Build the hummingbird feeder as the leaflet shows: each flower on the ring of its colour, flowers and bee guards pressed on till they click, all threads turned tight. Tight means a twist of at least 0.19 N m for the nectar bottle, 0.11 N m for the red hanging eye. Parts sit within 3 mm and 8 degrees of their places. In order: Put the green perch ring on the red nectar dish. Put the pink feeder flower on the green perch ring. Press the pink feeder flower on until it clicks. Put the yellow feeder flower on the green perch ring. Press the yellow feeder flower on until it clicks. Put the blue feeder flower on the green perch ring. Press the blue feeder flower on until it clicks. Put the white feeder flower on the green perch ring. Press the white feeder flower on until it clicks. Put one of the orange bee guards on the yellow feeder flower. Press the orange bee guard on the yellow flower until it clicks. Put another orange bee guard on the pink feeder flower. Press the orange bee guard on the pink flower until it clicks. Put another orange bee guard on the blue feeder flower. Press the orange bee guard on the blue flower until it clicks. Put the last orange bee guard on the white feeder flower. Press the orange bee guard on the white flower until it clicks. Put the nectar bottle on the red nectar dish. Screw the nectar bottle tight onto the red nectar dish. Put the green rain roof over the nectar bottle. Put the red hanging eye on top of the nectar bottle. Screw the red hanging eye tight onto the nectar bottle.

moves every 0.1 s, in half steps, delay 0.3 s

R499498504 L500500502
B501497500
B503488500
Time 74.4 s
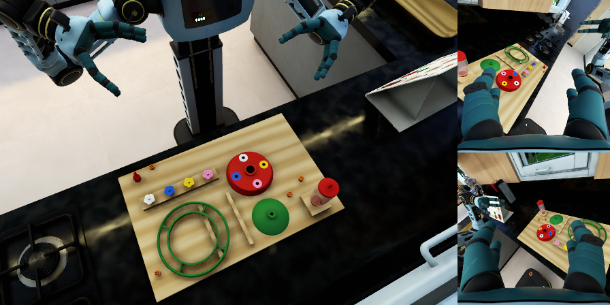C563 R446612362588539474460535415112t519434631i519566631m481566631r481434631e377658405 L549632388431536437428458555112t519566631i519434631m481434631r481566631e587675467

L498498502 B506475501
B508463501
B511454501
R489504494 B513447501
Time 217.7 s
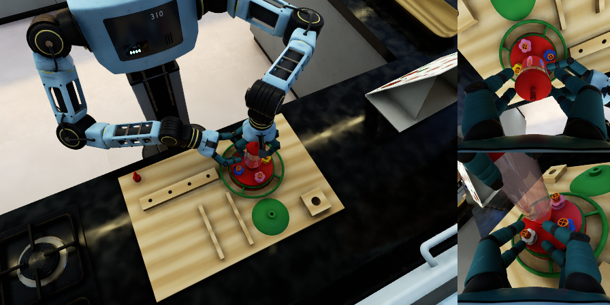C563 R508701354590543491470545416025t519479631i519521631m481521631r481479631e384689368 L520678347499600500401499489061t519539631i519462631m481462631r481538631e552635415

L498500500500354500500
L500500500500354500500
L500500500500354500500
L500500500500380500500
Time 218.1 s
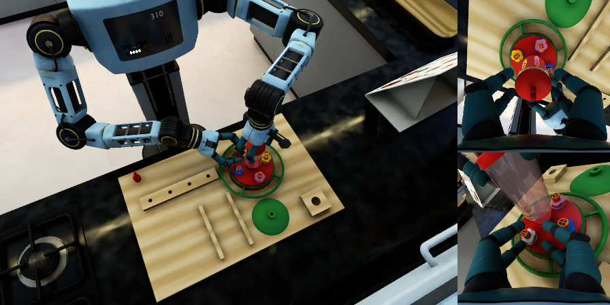C563 R508701354590543491470545416025t519479631i519521631m481521631r481479631e384689368 L520678347500600500441500419061t519539631i519462631m481462631r481538631e552636415

L498500500500424498500
hold
hold
hold
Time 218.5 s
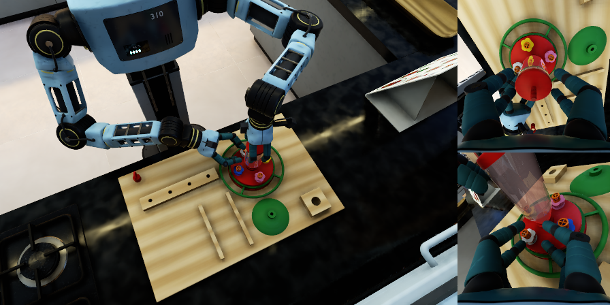C563 R508701354590543491470545416025t519479631i519521631m481521631r481479631e384689368 L520678347500600500518500402061t519539631i519462631m481462631r481538631e552637415

hold
hold
Rm500521501
L500500500
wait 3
Rm500520502 Lt500494500i500506500m500506500r500494500
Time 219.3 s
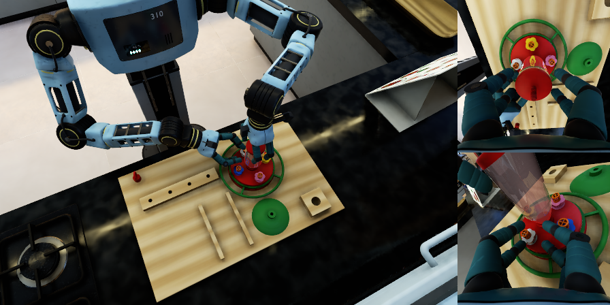C563 R508701354590543491470545416025t519479631i519521631m481521631r481479631e384689368 L520678347501600500532500405061t519539631i519462631m481462631r481538631e551637415

Lt500487500i500512500m500512500r500488500
Lm500512500r500488500
Rm500520503 Lt500494500i500510499m500510499r500490499
Lt500487497i500523494m500522494r500478494
Lt500477492i500535486m500535486r500466486
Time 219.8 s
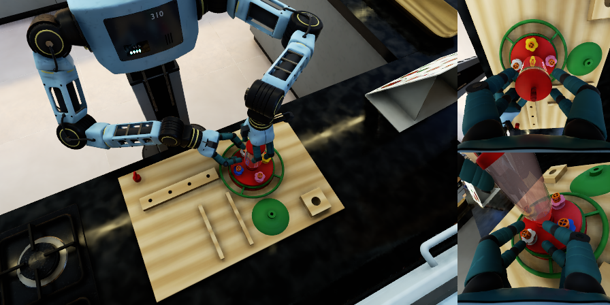C563 R508701354590543491470545416025t519479631i519521631m481521631r481479631e384689368 L520678347501600500532500405051t519533631i519466631m481466631r481534631e551637415

L498500500500508500500t500476492i500536485m500536485r500465485
L498500500500544500500t499479493i500532487m500532487r500468487
L498500500500588500500t499482494i500530488m500529488r500471488
L498500500500622500500t499484495i500528490m500527490r500473490
L498500500500636500500i500526491m500526491r500474491
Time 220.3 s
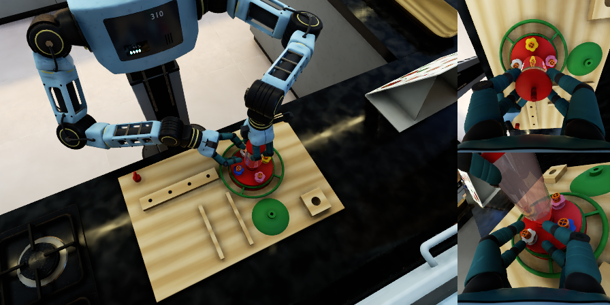C563 R508701354590543491470545416025t519479631i519521631m481521631r481479631e384689368 L520678347500600500531500405037t519526630i519473631m481473631r481527630e551637415

L498500500500640500500t499485495i500525491m500525491r500475491
L498500500500640500500t499486496m500524492r500476492
L498500500500642500500i500524492
L498500500500634502500
